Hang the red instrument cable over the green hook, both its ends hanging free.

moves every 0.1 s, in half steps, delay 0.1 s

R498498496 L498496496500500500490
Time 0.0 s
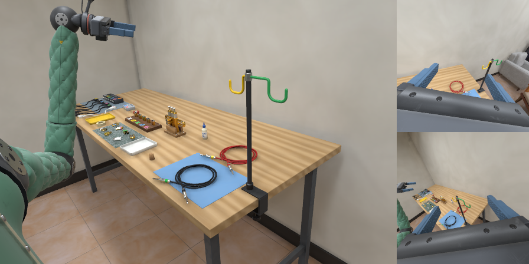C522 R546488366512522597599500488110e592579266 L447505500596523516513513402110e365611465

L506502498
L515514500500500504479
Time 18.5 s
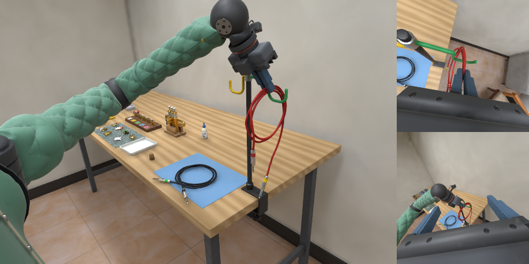C522 R546488366512522597599500488110e592579267 L546551430548586518560483422006e424555481

L500520496
L498510496
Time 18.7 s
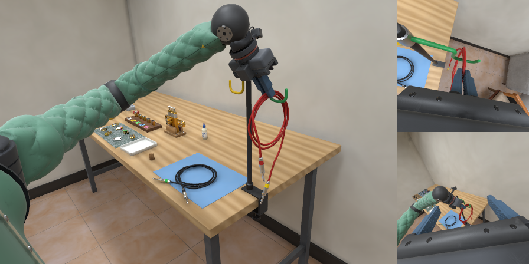C522 R546488366512522597599500488110e592579267 L546553430548586518560483422006e423556481

hold
L498496496
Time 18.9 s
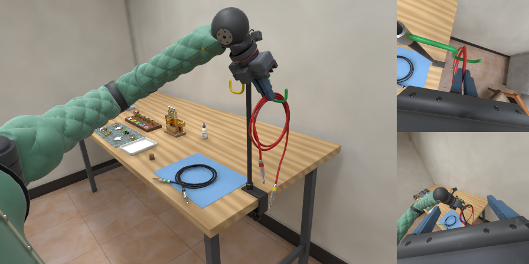C522 R546488366512522597599500488110e592578267 L546554430548586519560483422006e423556481

hold
hold
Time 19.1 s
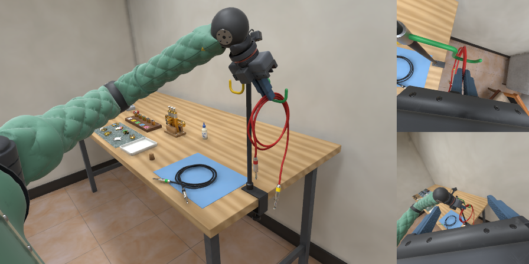C522 R546488366512522597599500488110e592579267 L546554430548586518560483422006e423556481

hold
L498496496500500500518
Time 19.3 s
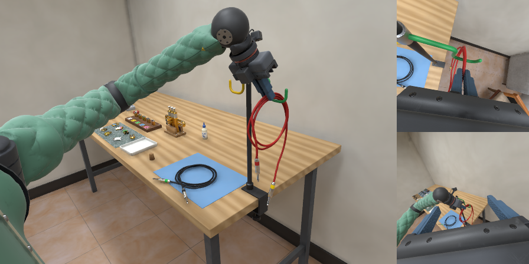C522 R546488366512522597599500488110e592579267 L546554430548586518560483422006e423556481

hold
hold
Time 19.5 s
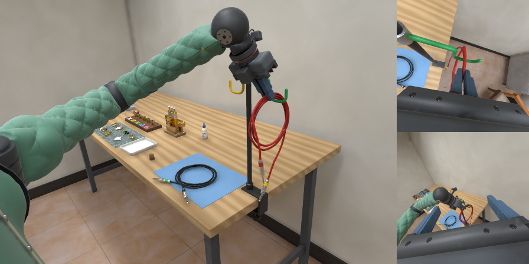C522 R546488366512522597599500488110e592579267 L546554430548586518560483422014e423556481

hold
hold
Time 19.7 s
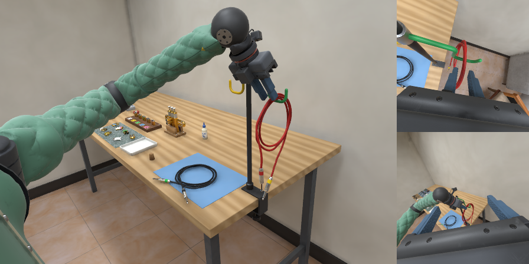C522 R546488366512522597599500488110e592579267 L546554430548586518560483422024e423556481

L493490494
L485478491
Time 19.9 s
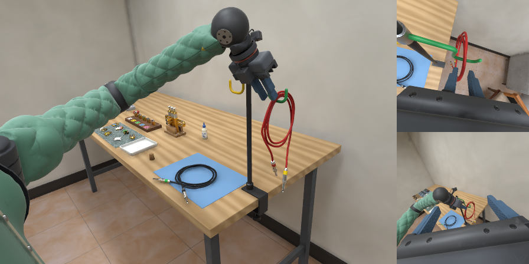C522 R546488366512522597599500488110e592579267 L546553430548586518560483422024e423556481

L475464487
L465450480
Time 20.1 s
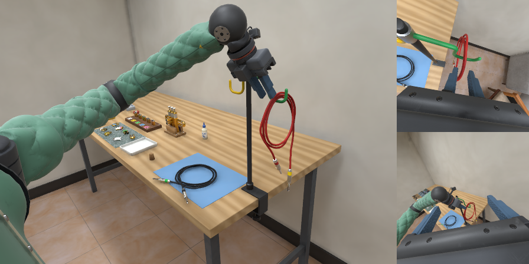C522 R546488366512522597599500488110e592579267 L544550429548586518560483422024e422555481

L456442473501500497500
L447440468504500494500
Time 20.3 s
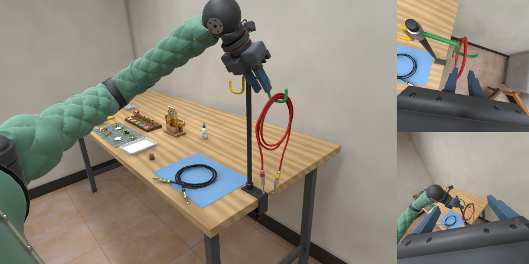C522 R546488366512522597599500488110e592578267 L539544426549585519560483422024e421552481

L444446465506498493500
L444450465507500491500
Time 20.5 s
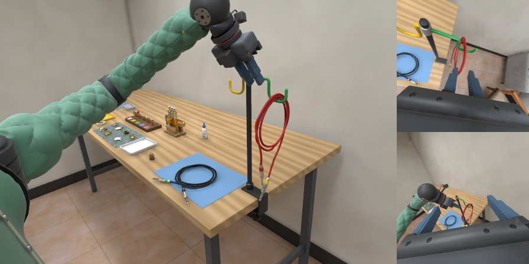C522 R546488366512522597599500488110e592579267 L533539423551583521560483422024e419550482

L454462469506500493500
L466474477505500496500
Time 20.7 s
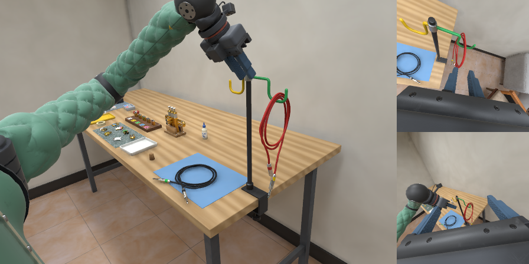C522 R546488366512522597599500488110e592579267 L528535420554581523559483422024e417548482

L482484484503500497500
hold
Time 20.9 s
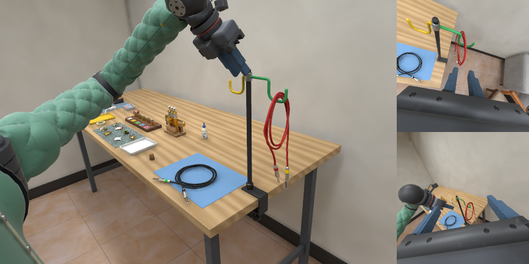C522 R546488366512522597599500488110e592579267 L526533418555580524559483421024e416547482

hold
L498498496
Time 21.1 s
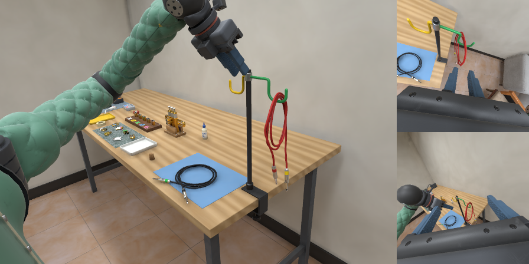C522 R546488366512522597599500488110e592579267 L526533418555580524559483421024e416547482

hold
hold
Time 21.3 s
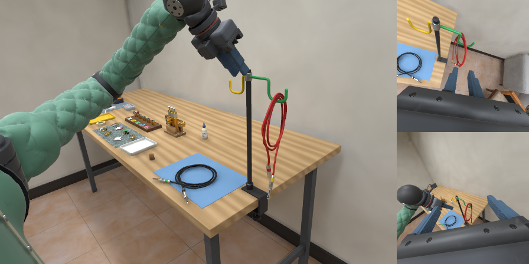C522 R546488366512522597599500488110e592579267 L526533418555580524559483421024e416547482

hold
hold
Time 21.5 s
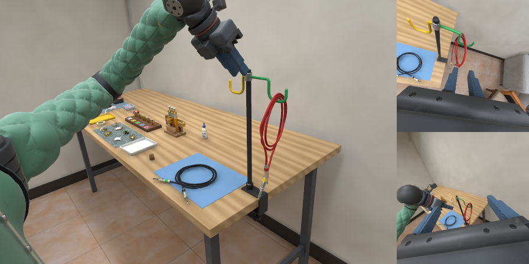C522 R546488366512522597599500488110e592579267 L526533418555580524559483421024e416547482

hold
hold
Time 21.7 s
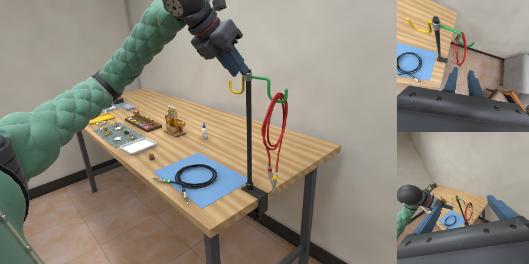C522 R546488366512522597599500488110e592579267 L526533418555580524559483421024e416547482

hold
hold
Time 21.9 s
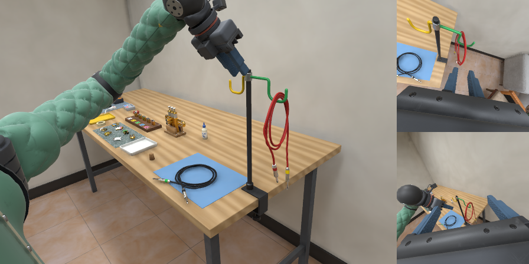C522 R546488366512522597599500488110e592579267 L526533418555580524559483421024e416547482

hold
hold
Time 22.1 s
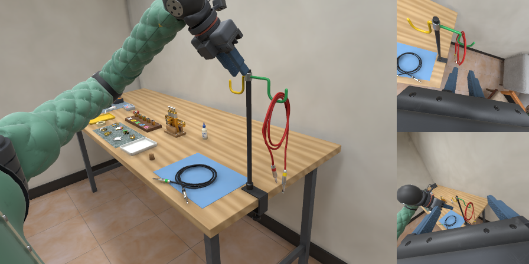C522 R546488366512522597599500488110e592579267 L526533418555580524559483421024e416547482

hold
hold
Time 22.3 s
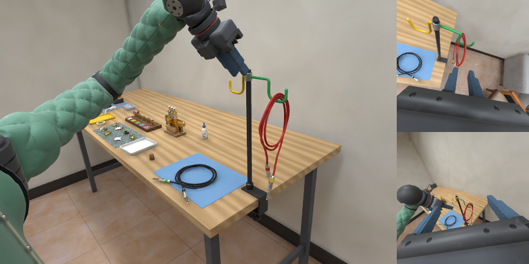C522 R546488366512522597599500488110e592579267 L526533418555580524559483421024e416547482

hold
hold
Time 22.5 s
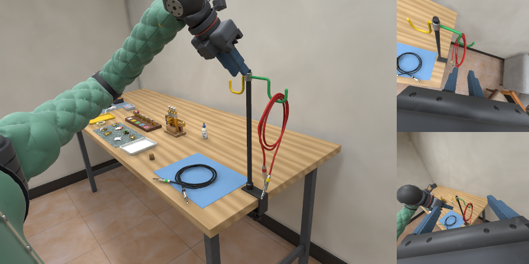C522 R546488366512522597599500488110e592579267 L526533418555580524559483421024e416547482

hold
hold
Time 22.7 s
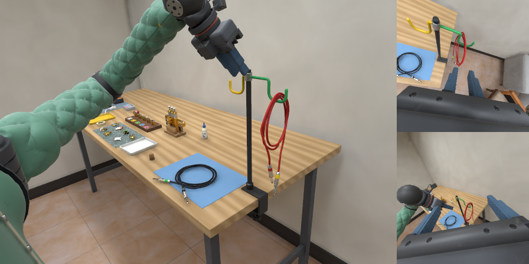C522 R546488366512522597599500488110e592579267 L526533418555580524559483421024e416547482

hold
hold
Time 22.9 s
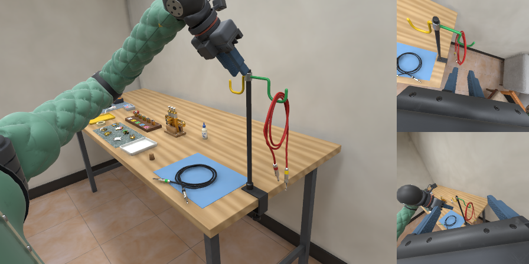C522 R546488366512522597599500488110e592579267 L526533418555580524559483421024e416547482

hold
hold
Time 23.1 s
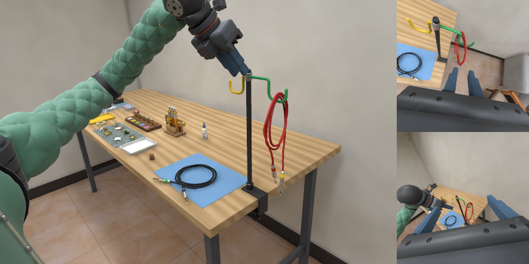C522 R546488366512522597599500488110e592579267 L526533418555580524559483421024e416547482

hold
hold
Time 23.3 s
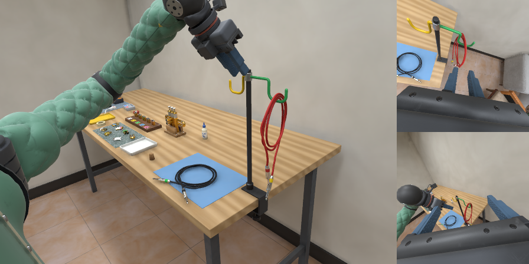C522 R546488366512522597599500488110e592579267 L526533418555580524559483421024e416547482

hold
hold
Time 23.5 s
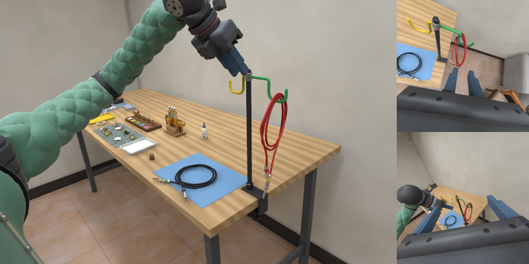C522 R546488366512522597599500488110e592579267 L526533418555580524559483421024e416547482

hold
hold
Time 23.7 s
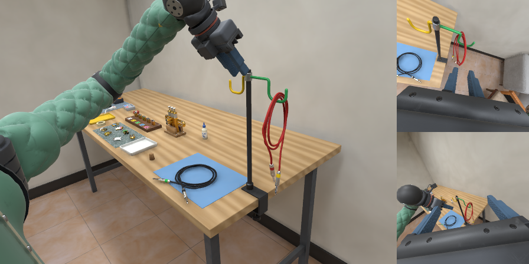C522 R546488366512522597599500488110e592579267 L526533418555580524559483421024e416547482

hold
hold
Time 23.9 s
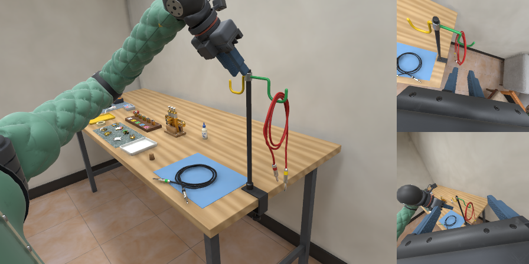C522 R546488366512522597599500488110e592579267 L526533418555580524559483421024e416547482

hold
hold
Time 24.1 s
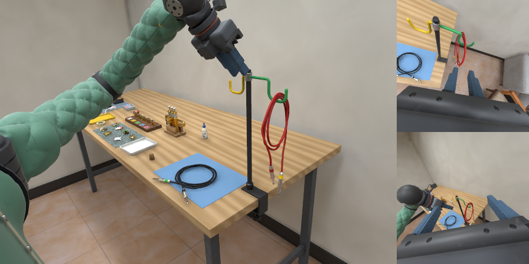C522 R546488366512522597599500488110e592579267 L526533418555580524559483421024e416547482

hold
hold
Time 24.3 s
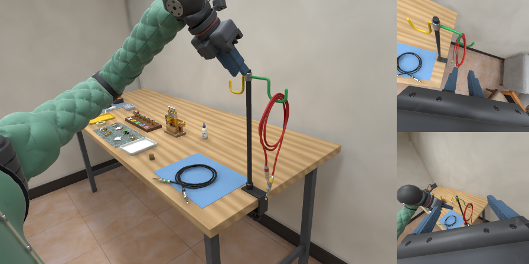C522 R546488366512522597599500488110e592579267 L526533418555580524559483421024e416547482

hold
hold
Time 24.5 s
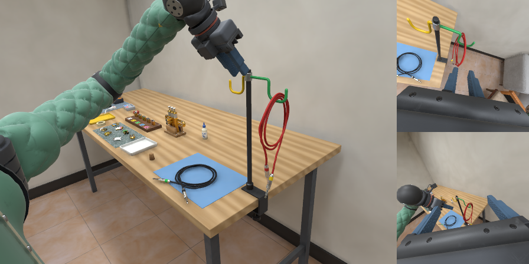C522 R546488366512522597599500488110e592579267 L526533418555580524559483421024e416547482

hold
hold
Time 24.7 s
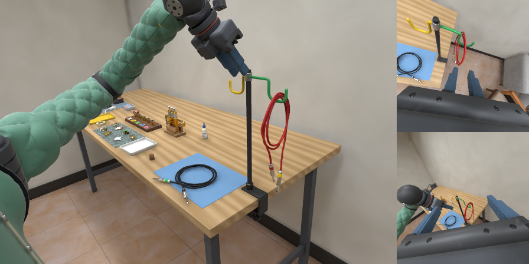C522 R546488366512522597599500488110e592579267 L526533418555580524559483421024e416547482

hold
hold
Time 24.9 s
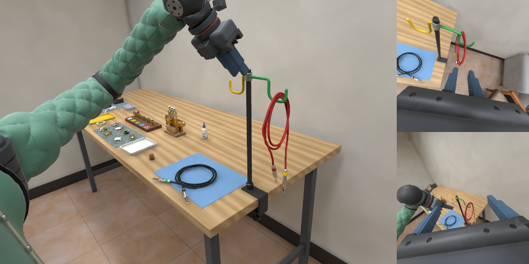C522 R546488366512522597599500488110e592579267 L526533418555580524559483421024e416547482

hold
hold
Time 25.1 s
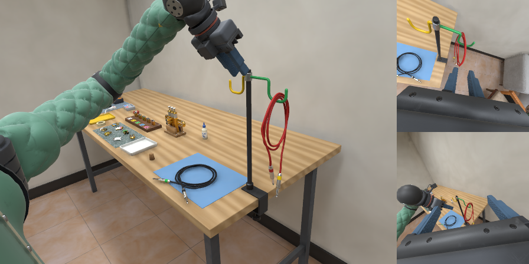C522 R546488366512522597599500488110e592579267 L526533418555580524559483421024e416547482

hold
hold
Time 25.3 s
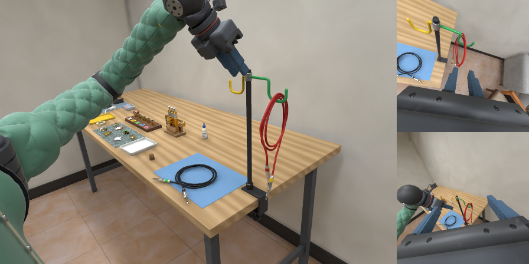C522 R546488366512522597599500488110e592579267 L526533418555580524559483421024e416547482

hold
hold
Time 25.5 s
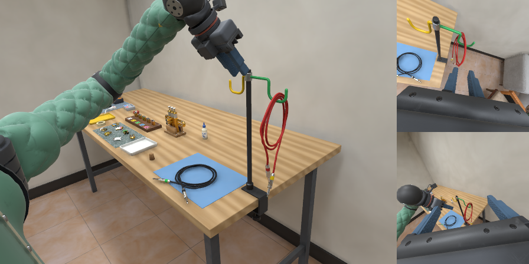C522 R546488366512522597599500488110e592579267 L526533418555580524559483421024e416547482

hold
hold
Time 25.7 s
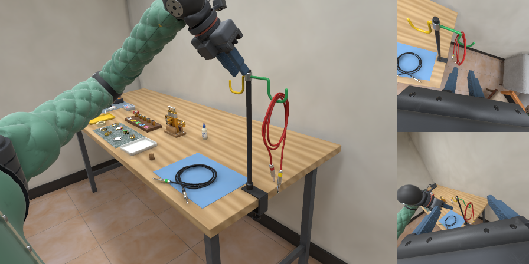C522 R546488366512522597599500488110e592579267 L526533418555580524559483421024e416547482

hold
hold
